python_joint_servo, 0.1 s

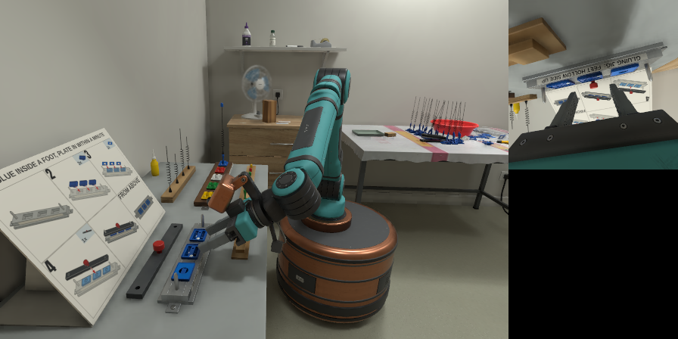R joints -70 29 85 -65 65 105, 543 784 66, 85 -7 -53, 8 100 0, 59. Base. Camera 445 1354 434, -1 -94 -33, -100 0 1
arm.servo_j([-1.219, 0.510, 1.490, -1.134, 1.129, 1.828])
arm.gripper.move(0.059)
base.move(0.000, 0.000, 0.000)

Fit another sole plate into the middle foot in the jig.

arm.servo_j([-1.251, 0.402, 1.660, -1.137, 1.141, 1.904])
